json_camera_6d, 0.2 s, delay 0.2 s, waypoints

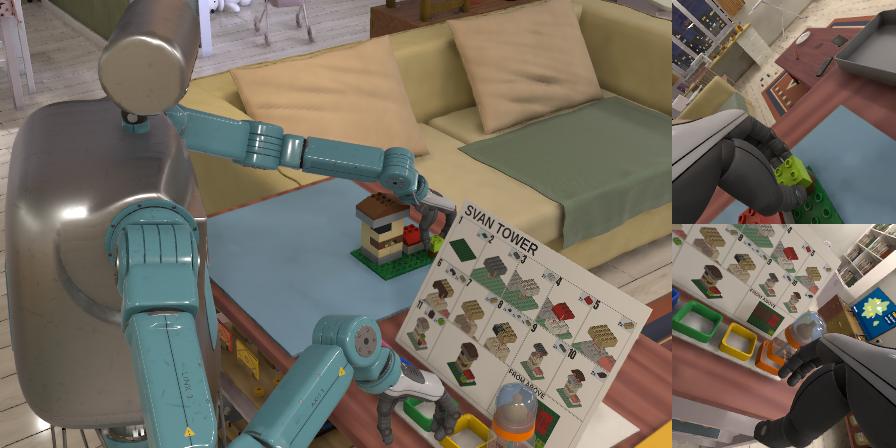R 110 297 1292, 0 87 50, 97 -13 23, 57, tips 15 10 124, 21 83 125, 4 83 125. L 216 36 1937, 0 86 50, -82 28 -49, 26, tips 14 -24 124, 21 -65 125, 4 -66 124. Base. Camera 1852, 1 -87 -50
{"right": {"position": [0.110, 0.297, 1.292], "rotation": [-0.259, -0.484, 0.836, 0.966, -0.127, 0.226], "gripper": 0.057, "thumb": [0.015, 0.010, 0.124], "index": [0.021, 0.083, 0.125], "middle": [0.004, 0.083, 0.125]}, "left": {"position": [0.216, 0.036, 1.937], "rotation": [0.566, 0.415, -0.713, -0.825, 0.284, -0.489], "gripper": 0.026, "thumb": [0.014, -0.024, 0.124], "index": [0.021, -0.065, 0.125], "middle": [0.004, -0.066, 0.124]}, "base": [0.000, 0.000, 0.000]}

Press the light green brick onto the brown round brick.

{"right": {"position": [0.112, 0.298, 1.292], "rotation": [-0.258, -0.487, 0.834, 0.966, -0.125, 0.226], "gripper": 0.058, "thumb": [0.015, 0.010, 0.124], "index": [0.021, 0.083, 0.125], "middle": [0.004, 0.083, 0.125]}, "left": {"position": [0.215, 0.039, 1.939], "rotation": [0.569, 0.418, -0.708, -0.822, 0.277, -0.497], "gripper": 0.011, "thumb": [0.015, -0.030, 0.123], "index": [0.021, -0.061, 0.124], "middle": [0.004, -0.064, 0.124]}, "base": [0.000, 0.000, 0.000]}
